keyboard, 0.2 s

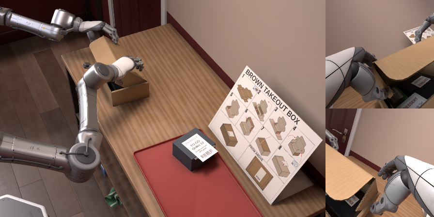R -150 1170 1393, 14 88 45, 68 -42 60, 75, tips 11 4 134, 25 96 135, 7 96 135, -12 96 131. L -249 1189 1610, 55 78 -29, -83 55 -11, 51, tips 13 -19 134, 25 -87 135, 6 -86 135, -11 -81 131. Base. Camera 1333, -1 70 71, 100 1 0

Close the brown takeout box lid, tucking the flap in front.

R> a12 r29 s10 k9 e5 j2 z8 thumb 1 3 0 L> thumb 0 1 0
